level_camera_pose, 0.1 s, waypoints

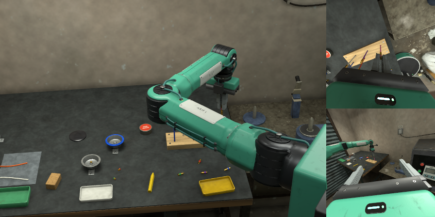R 754 887 1179, -65 7 76, 76 -4 65, 110. L 170 1134 1640, 0 100 0, 87 0 -49, 7. Camera 1280, -2 57 82, 100 4 0
R689722545435507576576496565110 L542783660500600500587500451007

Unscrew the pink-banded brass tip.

L543783660500600500597500524000
